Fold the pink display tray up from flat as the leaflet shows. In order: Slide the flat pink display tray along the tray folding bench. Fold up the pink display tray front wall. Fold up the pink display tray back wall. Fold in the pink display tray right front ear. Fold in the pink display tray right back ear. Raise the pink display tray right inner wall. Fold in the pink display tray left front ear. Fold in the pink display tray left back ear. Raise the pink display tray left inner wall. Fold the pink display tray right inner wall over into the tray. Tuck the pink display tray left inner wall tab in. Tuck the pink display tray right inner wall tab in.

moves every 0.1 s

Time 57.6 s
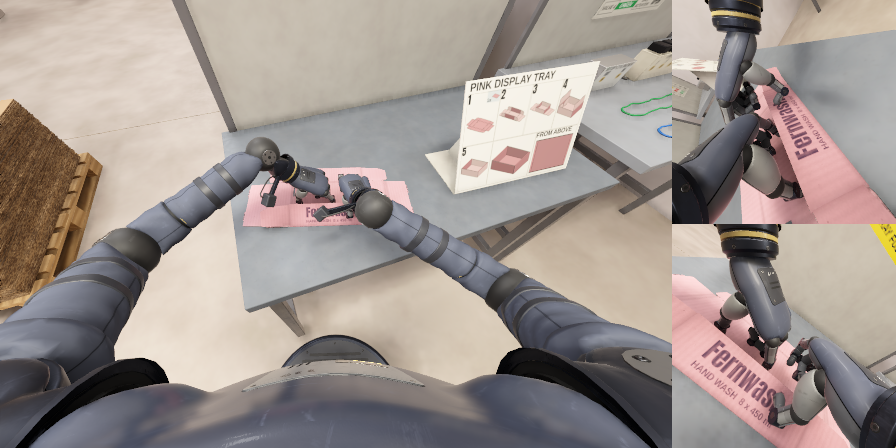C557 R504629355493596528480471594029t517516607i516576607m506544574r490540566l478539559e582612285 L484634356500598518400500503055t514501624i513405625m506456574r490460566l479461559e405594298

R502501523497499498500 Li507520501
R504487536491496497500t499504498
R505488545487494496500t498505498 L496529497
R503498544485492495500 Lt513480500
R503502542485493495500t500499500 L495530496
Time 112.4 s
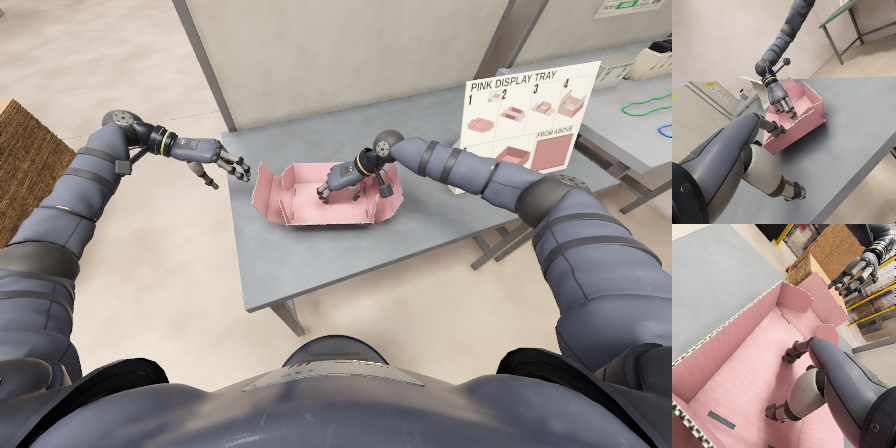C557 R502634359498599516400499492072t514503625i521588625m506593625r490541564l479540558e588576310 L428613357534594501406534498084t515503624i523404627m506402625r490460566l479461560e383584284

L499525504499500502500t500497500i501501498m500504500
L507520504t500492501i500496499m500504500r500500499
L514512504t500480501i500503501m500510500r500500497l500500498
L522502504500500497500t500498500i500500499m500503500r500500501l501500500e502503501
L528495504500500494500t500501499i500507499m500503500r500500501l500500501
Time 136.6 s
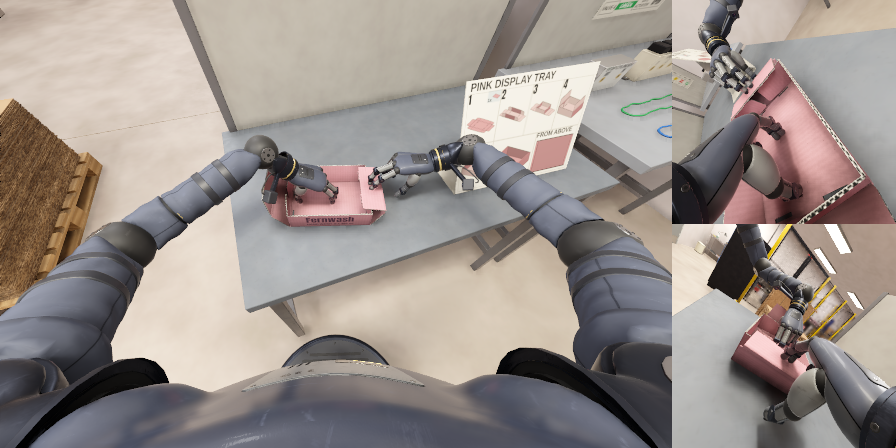C557 R534624361451587500413451497077t515499625i524590626m506593625r490541566l479539559e605585294 L484634359500599516400501497078t513500624i520406625m506408625r490460561l478460555e404591299

R501513503499500496500 Lt502498501r500500502l500501502
Ri500501500 Lr500500502
R499513503i500502500m500487500 Lt502499500i503500501l501500501
R495514503499500496500i500503500m500488500 Lr500500501l501500501
R492516503499500495500i500503500 L497524500i502500501r500500501
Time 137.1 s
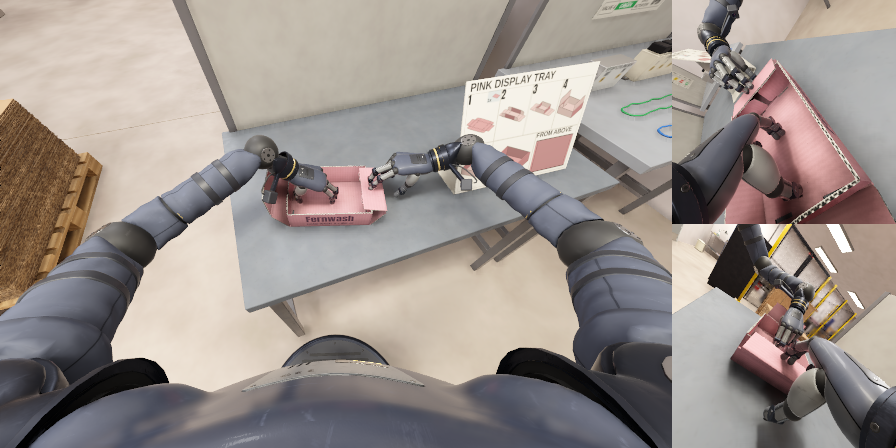C557 R533624361452588501412452497075t515499625i524591626m507589624r490541566l479539559e605585294 L484634359501599516400501497079t512500624i520406625m506407625r490460564l479461558e404591299

R494517503498500495500i500503500m499491502 L498513501499500503500t503500500m500499500r500500501l500500501
R496517503m499494503 L500501503499500501500r500500502l500500502
Rm498496504 L502489505t503501500i502500500m500499500
Rm498497504 L502478506498501501500t501499500i503499500
Rm497497504 L501473505496501501500t500487501i502504501m500506500r500500499l500500499
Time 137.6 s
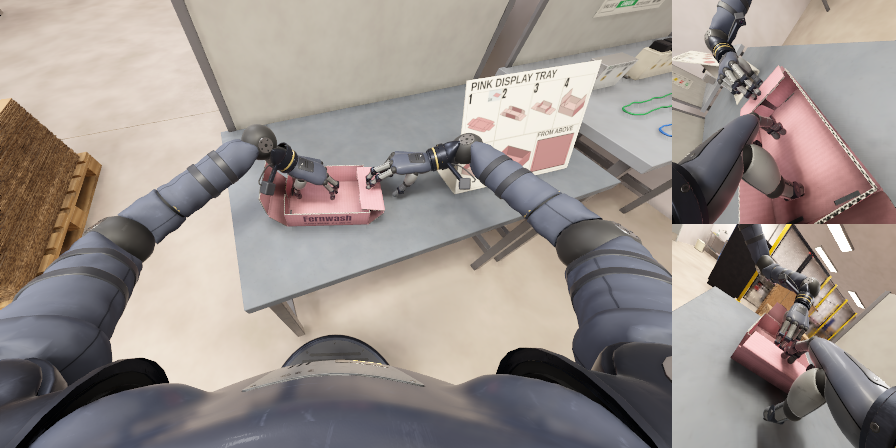C557 R532624360452588500412452497079t515499625i524594626m507592625r490541566l479539559e604585293 L484627358500599514400501498079t515500624i523406626m506406625r490460566l479461560e404589299

R497516500m498495503 L500472505495500500500t500495500i501503500m500504500r500500501l501500500
L496466504495500498500m500504500
Rm498493502 L490460503496501497500t500500499i500501499m500503499r500500501l500500501
L483461502496501495500i500503500m500503500
Ri500499500 L476468502495500493500t500496500i500504500m500505500
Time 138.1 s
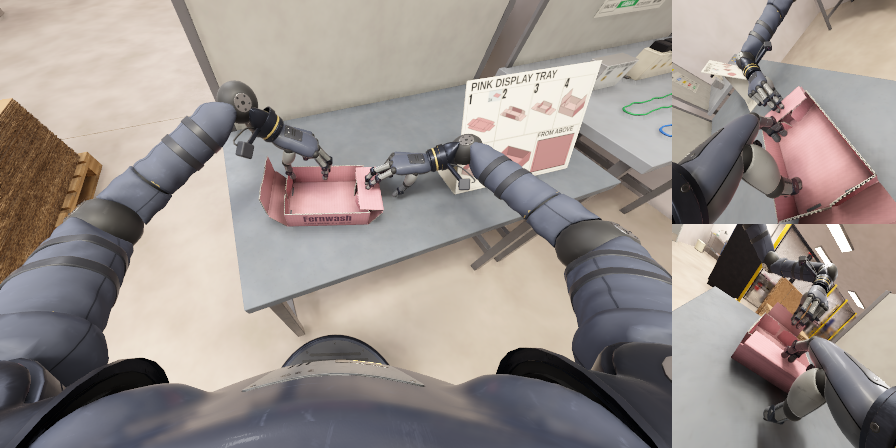C557 R532624360452588500412452497081t515499625i524595626m507596626r490541566l479539559e604585293 L480608359505600507400505498067t515493624i523410625m506413625r490460566l479461560e402581303

Ri500499499m497491501 L464478502495500493500i500505500
L454486502496500493500t500497500i500504500m500503500
L449495501497500491500t500498500i501500500m500501500e473499480
Rm498490502 L447501501497500488500t500491500i500503500m500504500r500500498l501500498e474502477
L446506501499500485500t500499500m500501500r500500499l501500500
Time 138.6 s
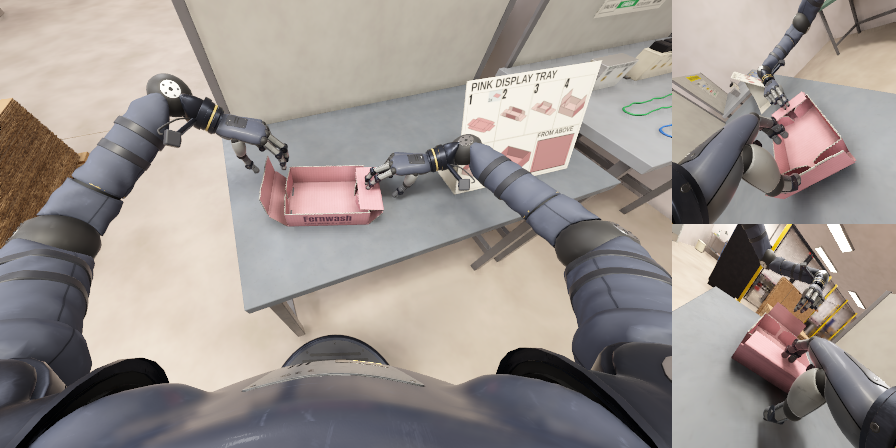C557 R532624360452588500412452497080t515499625i524595625m506596625r490541566l479539559e604585293 L454600358525597500403525497054t515486624i524416626m506418625r490460565l479461559e389580293

Ri500499501 L452509501501500485500t500493500i500505500m500504500r500500499l500500499
L472507502500500491500t500503500i500501500m500499500r500500501l500500501
Rm498490502 L492504502
hold
Ri500498500m498489502
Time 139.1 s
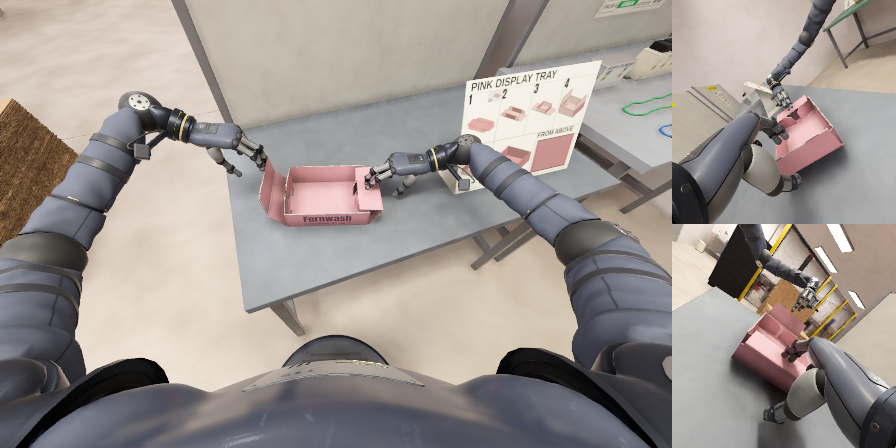C557 R532624360452588500412452497081t515499625i524595625m506596625r490541566l479539559e604585293 L444602358536593501407536498055t515488624i524418625m506418625r490460566l479461560e385583287

L499502503
Rm498488501
L497502503
L493502503
L487507503500500501500
